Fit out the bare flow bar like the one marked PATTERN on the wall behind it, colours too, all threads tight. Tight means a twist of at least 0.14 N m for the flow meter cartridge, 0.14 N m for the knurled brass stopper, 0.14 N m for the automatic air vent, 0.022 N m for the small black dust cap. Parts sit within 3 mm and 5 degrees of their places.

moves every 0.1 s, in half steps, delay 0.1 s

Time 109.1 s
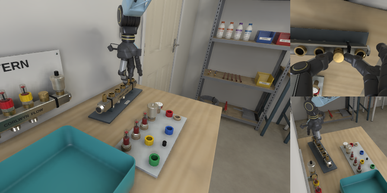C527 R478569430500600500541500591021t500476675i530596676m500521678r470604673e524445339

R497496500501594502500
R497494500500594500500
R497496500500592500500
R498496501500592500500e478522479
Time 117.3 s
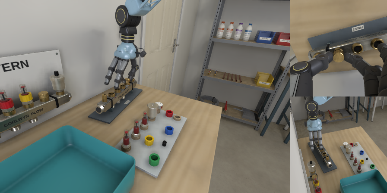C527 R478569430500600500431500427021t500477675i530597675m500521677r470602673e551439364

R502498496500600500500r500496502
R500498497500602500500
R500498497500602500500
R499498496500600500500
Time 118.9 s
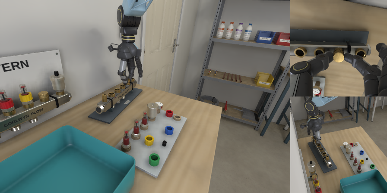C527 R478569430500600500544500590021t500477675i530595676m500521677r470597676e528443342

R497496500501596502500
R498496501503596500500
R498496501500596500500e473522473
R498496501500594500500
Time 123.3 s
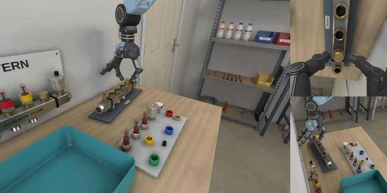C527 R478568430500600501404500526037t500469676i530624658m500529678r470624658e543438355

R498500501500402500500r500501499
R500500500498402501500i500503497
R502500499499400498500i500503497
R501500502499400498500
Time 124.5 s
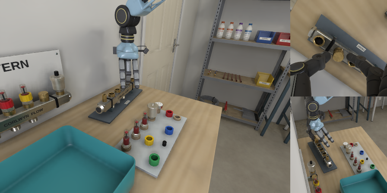C527 R478569430500600500530500405037t500469676i530622659m500529678r470625657e560442372

R499500498500472500500
hold
Ri500503497
Rt500504500m500496500
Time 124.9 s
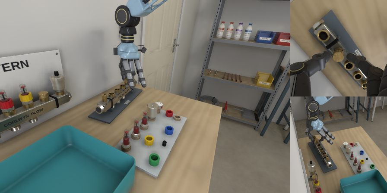C527 R478569430500600500549500413037t500469676i530622659m500529678r470625657e562444374

hold
Rt500504500i500503497m500496500
Rt500504500m500496500
Rt500504500m500496500
Rt500504500m500496500
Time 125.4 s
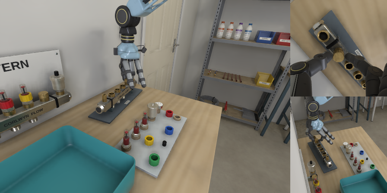C527 R478569430500600500549500413027t500474675i530621660m500524678r470625657e563444374

Rt500499500m500496500
Rt500505498i500503497m500492497r500498501
Rt500513495i500499500m500480492r500493506
R500500500500502500500t500521492i500496503m500469486r500493506
R500500500500532500500t500521492i500494505m500470486r500492506
R500498500500568500500i500495504m500469486r500492506
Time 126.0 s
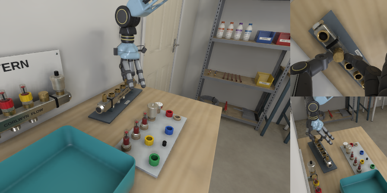C527 R478569430500600500548500412022t500476675i530616664m500521677r470620661e562444374

R500498500500590500500i500496502r500492506
R502498499500596500500i500497502r500492505
R502498499500596500500i500498501r500492505
R502498499502596499500i500494504r500492505
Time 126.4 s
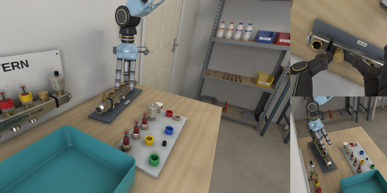C527 R478569430500600499493499400021t500476675i530609669m500520677r470610668e558442370

R502498499502596499500i500495503r500492505e468488467
R503498497500596500500i500495503r500492504
R503498497500598500500t500521492r500493503
R503498497500600500500i500498501r500495502
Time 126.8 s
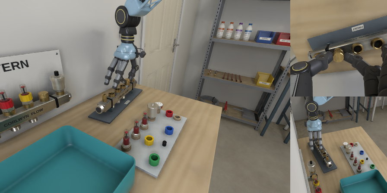C527 R478569430500600500430500428021t500476675i530604672m500520677r470601674e552440365

R502498496500600500500i500498501r500496502
R502498496500600500500
R502498496500600500500i500498501
R499498496502600499500
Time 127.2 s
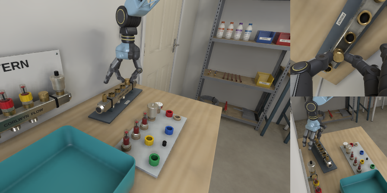C527 R478569430499600500400499493021t500477675i530602673m500521677r470595676e546439360

R499498496502598499500
R499498496500598500500t500520492i500498501
R499498496500598500500
R499498496500598500500
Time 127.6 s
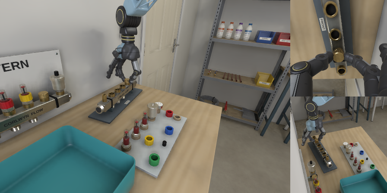C527 R478569430500600500420500560021t500477675i530601674m500521677r470594676e540439354

R497498497500596500500
R497498497501596502500i500498501
R497498497501596502500
R496498498500596500500
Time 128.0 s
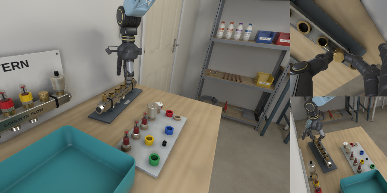C527 R478570430500600500478500598021t500477675i530600675m500521677r470594676e535440349

R496498498500596500500e467516470
R496496498500594500500
R497496500500594500500
R497498500500596500500
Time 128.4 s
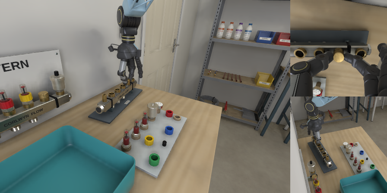C527 R478570430500600500546500589021t500477675i530598675m500521677r470594676e529443343

R497496500503596500500
R498496501503596500500
R498496501500590500500
R498496501500578500500
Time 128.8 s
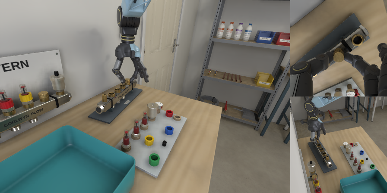C527 R478570430500600500592500539021t500477675i530598675m500521678r470594676e524446338

R498496501500564500500
R500496503501552502500
R500496503501536502500
R499496506500518500500
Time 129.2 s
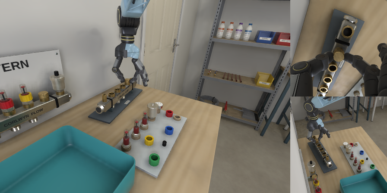C527 R478570429500600500600500491021t500477675i530598675m500521678r470594676e520448335

hold
hold
R502496506501502502500t500515494m500474489
Rt500506498m500490497
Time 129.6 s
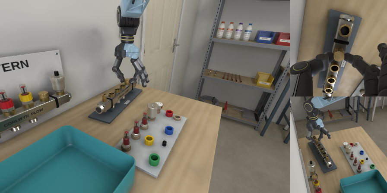C527 R478570429500600499599500484021t500477675i530598675m500521678r470594676e520449335

Rt500499500m500500501
Rm500501500
hold
Rt500500499m500500499
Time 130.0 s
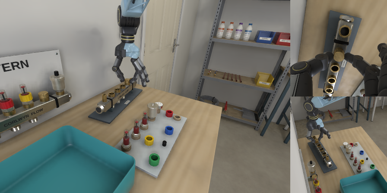C527 R478569430500600500598500483025t500475675i530598675m500523679r470594676e520449335

Rt500498499m500502499
Rt500494500i500507496m500505500r500509496
Rt500493501i500515491m500505500r500519490
Rt500495501i500516490r500523486
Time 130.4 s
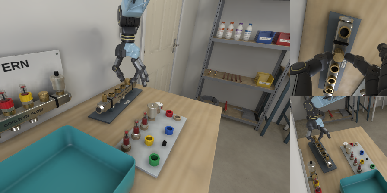C527 R478569430500600500598500483029t500473675i530599675m500525678r470596676e520449335

R499498498500496500500i500515490r500519487
R503478495500474500500t500496500i500512490m500504500
R508456488500448500500t500493500i500510492m500507500r500508494e514460489
R518444472500428500500t500490500m500510500e523438481
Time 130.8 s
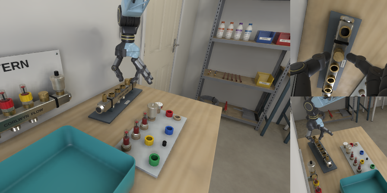C527 R478568429500600500599500490038t500468676i530619662m500529678r470620661e521447335

R527448454499418498500r500503497
R534458444499414498500i500503497
R539470437500410500500r500503498
R541482430500408500500r500504496
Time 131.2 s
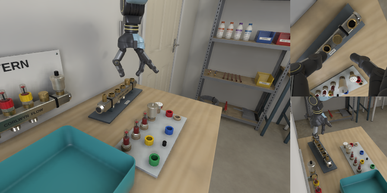C527 R483558421500600500589500545056t500460676i530624658m500539678r470622660e527432330

R544492428499408498500i500503497r500503497
R544500425500408497500
R546506423499404498500
R546510423499402498500
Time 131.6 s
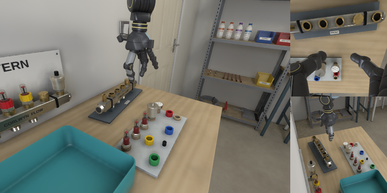C527 R492556407499600501542500591057t500459676i530622660m500539678r470625657e538417326

R547516425499400498500
R547522422499398498500i500504496
R546528423499400498500
R542532429499404498500
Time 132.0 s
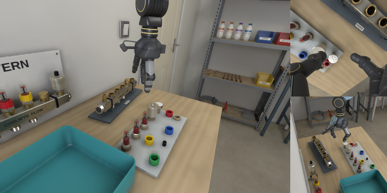C527 R501559390499600501471499596057t500459676i530622660m500539678r470625656e549406325

R534536444499416498500
R522536461499434498500
R512530480499458498500
hold
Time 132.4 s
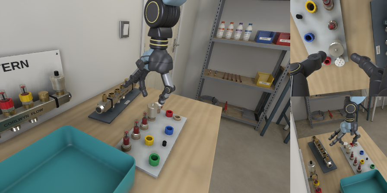C527 R509566378500600501421499561058t500459676i530622660m500539678r470625656e556403328

hold
R500498500
hold
R500510500
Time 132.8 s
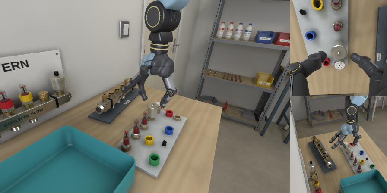C527 R509568377500600500416500555058t500459676i530622660m500539678r470625656e556404329

R500526500
R501536502
R501534502
R500522500
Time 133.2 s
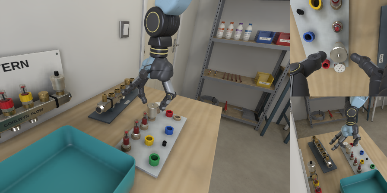C527 R509572377500600500417500555058t500459676i530622660m500539678r470625656e554407331

R500510500
hold
hold
Rt500503500i500503497m500496500
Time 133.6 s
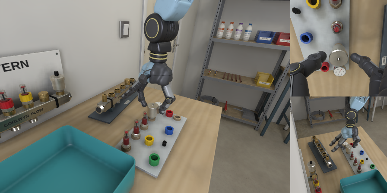C527 R509575377500600500417500555058t500459676i530622660m500539678r470625656e552408333

Rt500505500m500495500
Rm500495500
Rt500505500m500495500
Rt500505500m500495500
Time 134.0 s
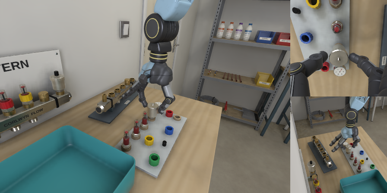C527 R509575377500600500417500555049t500462676i530621660m500535678r470625656e552408333

Rt500505500m500495500
Rt500505500m500495500
Rt500502500m500496499r500499501
Rt500507498i500501499m500488496r500495505
Rt500513496i500497503m500480493r500493506
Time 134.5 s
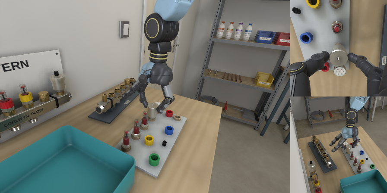C527 R509575377500600500417500555042t500466676i530621660m500532679r470625657e552408332

Rt500514496i500493505m500478493r500493506
Rt500515495i500492506m500478493r500492506
Rt500515496i500492506r500492506
Ri500492505r500492506
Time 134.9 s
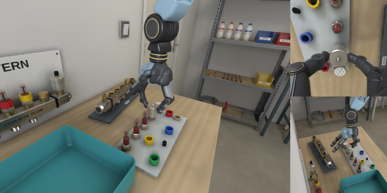C527 R509575377500600500417500555040t500467676i530614666m500530677r470617663e552408333

Ri500493504r500492505
R500490500i500496502r500492505
R500476500i500494503r500492505
R496464508500484500500i500493504r500492504
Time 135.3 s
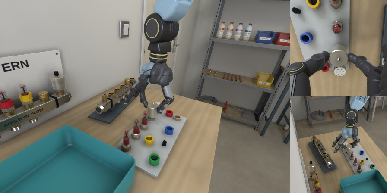C527 R509575377500600500417500555039t500467676i530606671m500530677r470607670e553408332

R491458523500456500500
R483460542500430500500i500494503r500496502
R477462558499412498500i500497501r500495502
R474466568499404498500
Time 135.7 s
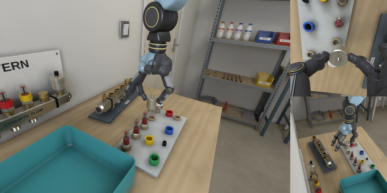C527 R507567382500600501405500530039t500467676i530599675m500530677r470599674e558405334

R472468573500404500500i500498501
R472472570498404501500e530522555
R472472570498404501500
R472476570500404500500
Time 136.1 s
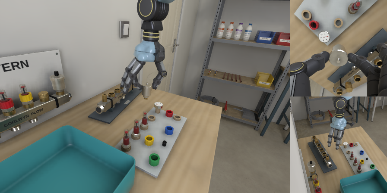C527 R502560396500600500408500462039t500467676i530596676m500530677r470595676e565409346

R472478570501406502500
R474480568500408500500
R472480567500410500500
R471482568501412502500
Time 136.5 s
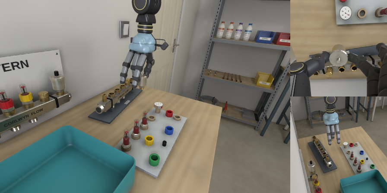C527 R496556411500600499453500412039t500467676i530595676m500530677r470595676e571416358

R472482567501412502500
R474484566500414500500
R474488566500416500500
R475492564501416502500
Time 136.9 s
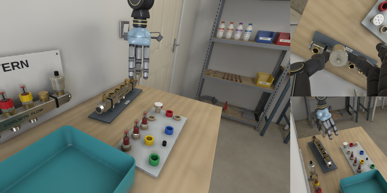C527 R490552425500600499515499401039t500467676i530595676m500530677r470595676e574426369

R474494563501418502500
R476498559501422502500
R480504542501442502500
R489506522501464502500e506534523
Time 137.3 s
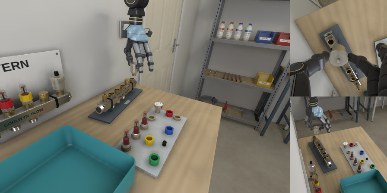C527 R485551438500600499568499426039t500467676i530595676m500530677r470595676e574439377

R494508508500478500500e521542532
R495508509502482499500e538560543
R495512509500482500500e545576551
R496506511501484502500e545580548
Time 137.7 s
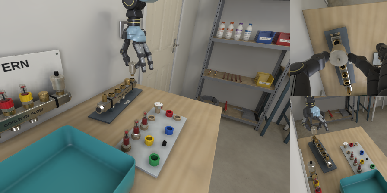C527 R483552442501600499582499443039t500467676i530595676m500530677r470595676e577449384

R499500508501490502500e531556531
hold
hold
hold
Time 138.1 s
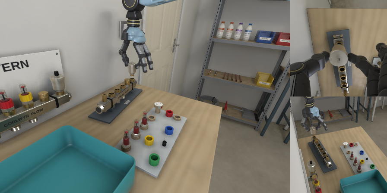C527 R483553444500600500586500449039t500467676i530595676m500530677r470595676e584461391

R501508502
R503516503
R503520500
R502518499
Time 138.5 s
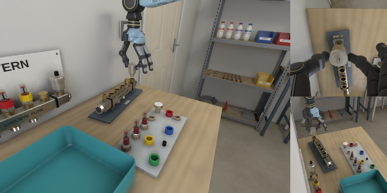C527 R483555444500600500586500449039t500467676i530595676m500530677r470595676e583461391

R500514500
R500510500
R500506500
R502504499500506500500
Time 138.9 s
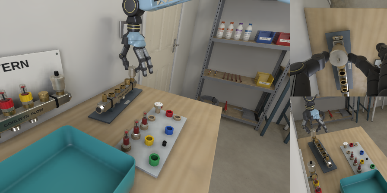C527 R483558444500600500586500449039t500467676i530595676m500530677r470595676e583463392

R500502500500536500500e491486492
R500504500500568500500e476464481
R502502499500586500500e471456474
R502502499500588500500e472462476
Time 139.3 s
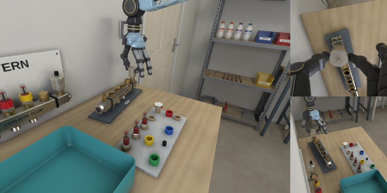C527 R483559444500600500571500430039t500468675i530595676m500530677r470595676e581459390

R502502499500588500500
R502502499500588500500
R502502499499590498500
R500502497499592498500
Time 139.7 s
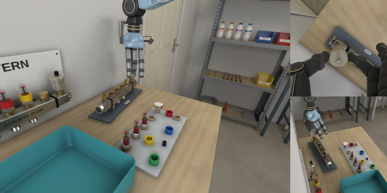C527 R483559444499600500515501401039t500468675i530595676m500530677r470595676e577452385

R500502497500592500500
R502502496500590500500
R500502497500590500500
R500502497498592501500e485488489
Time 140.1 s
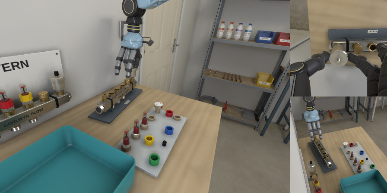C527 R483559444500600500451500413039t500467675i530595676m500530677r470595676e572449382

R502500496498592501500
R500502497500590500500
R500502497500590500500
R499500496500592500500
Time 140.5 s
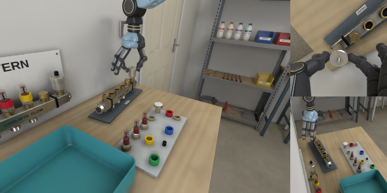C527 R483559444500600500408500462039t500468675i530595676m500530678r470595676e569446379

R500502497498594501500e480492485
R499500496500594500500
R499500496500594500500
R499500498500596500500
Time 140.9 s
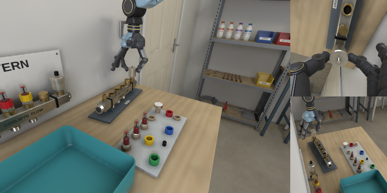C527 R483559444500600500404500528039t500468675i530595676m500530678r470595676e564443375

R499500498501596502500
R499500498501594502500e482492484
R499500498500594500500
R499500498500596500500
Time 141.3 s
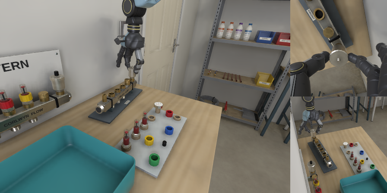C527 R483559444500600500444500583039t500468675i530595676m500530678r470595676e559441371

R499500498501596502500
R500500500501594502500
R500500500500594500500
R500500500500594500500
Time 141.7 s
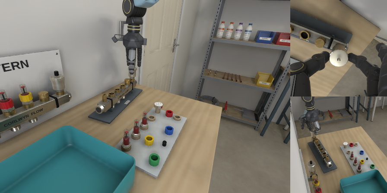C527 R483559444500600500510500600039t500468675i530595676m500530678r470595676e554440367

R500500500503594500500
R501498502503594500500e478498482
R501498502500596500500
R501500502500596500500
